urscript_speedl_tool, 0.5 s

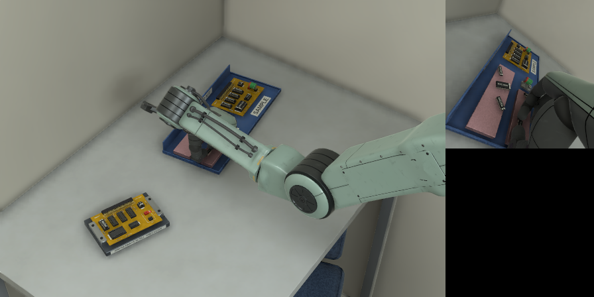R -23 1177 1204, 0 100 -1, 61 1 79, 4, tips 22 38 128, 25 69 130, 8 52 86, -13 48 76. Base. Camera 1193, 0 69 72, 100 -1 0

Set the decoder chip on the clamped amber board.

speedl(in_tool([0.000, -0.002, -0.024, 0.00, 0.01, -0.02]), a=5)
rq_move(255)
set_thumb([-0.001, 0.002, 0.000])
set_index([0.000, 0.000, 0.000])
set_middle([0.000, 0.001, -0.009])
set_ring([0.000, 0.002, -0.008])
set_base([0.000, 0.000, 0.000])
